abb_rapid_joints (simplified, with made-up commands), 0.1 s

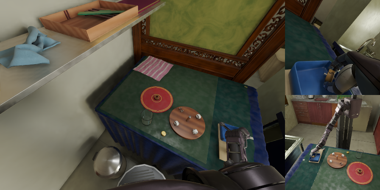R joints -13 27 34 74 -18 -44 70, 271 -623 43, 13 -28 -95, 13 -95 29, 26, tips 13 20 104, 20 59 105, 6 58 106, -8 35 47, -18 35 42. Torso joints 823. Base. Camera 125 -15 724, 62 -9 -78, -15 -99 0
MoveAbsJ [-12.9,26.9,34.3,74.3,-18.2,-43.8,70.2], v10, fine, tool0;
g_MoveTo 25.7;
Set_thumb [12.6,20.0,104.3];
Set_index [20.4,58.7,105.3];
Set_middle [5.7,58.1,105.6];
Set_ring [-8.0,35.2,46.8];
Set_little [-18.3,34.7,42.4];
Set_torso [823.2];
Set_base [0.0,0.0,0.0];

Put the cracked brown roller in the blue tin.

MoveAbsJ [-11.5,26.8,32.8,69.7,-21.1,-40.7,73.6], v200, fine, tool0;
g_MoveTo 11.1;
Set_thumb [13.6,34.3,100.6];
Set_index [18.7,51.2,103.1];
Set_middle [5.2,49.8,103.1];
Set_ring [-8.1,34.4,47.4];
Set_little [-18.1,34.8,42.3];
